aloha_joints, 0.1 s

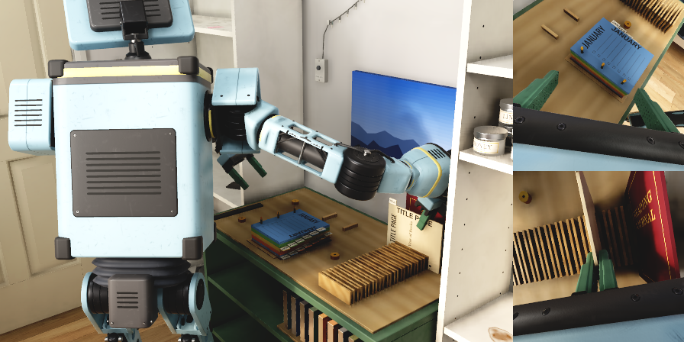R joints -46 51 65 73 -80 83 87, 111 -728 133, 32 26 -91, 63 -78 0, 3. L joints 82 -6 -86 74 -85 54 -45, 356 -246 177, -30 -65 -70, -91 41 1, 110. Torso joints 478. Base. Camera -1315 -407 817, 94 8 -34, 8 -100 -4
[1.440, -0.107, -1.496, 1.297, -1.476, 0.943, -0.778, 1.00, -0.806, 0.897, 1.133, 1.273, -1.400, 1.446, 1.518, 0.03, 0.478, 0.000, 0.000, 0.000]

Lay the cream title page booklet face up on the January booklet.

[1.440, -0.107, -1.496, 1.298, -1.476, 0.943, -0.777, 1.00, -0.821, 0.896, 1.156, 1.291, -1.398, 1.456, 1.533, 0.00, 0.478, 0.000, 0.000, 0.000]
